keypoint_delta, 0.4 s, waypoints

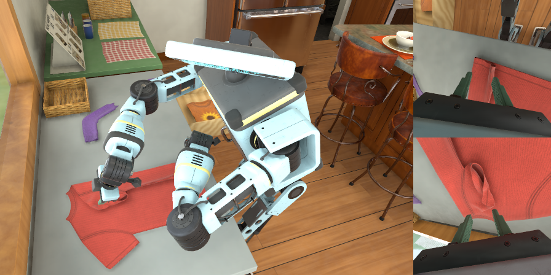R -314 860 677, -44 87 24, 30 39 -87, 45. L -17 874 864, -16 88 45, 28 47 -83, 45. Base. Camera 1741, 4 65 76, 100 -5 0

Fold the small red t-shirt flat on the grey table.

R504450520516520480519505475 L467436475526504424524548428 B500500500
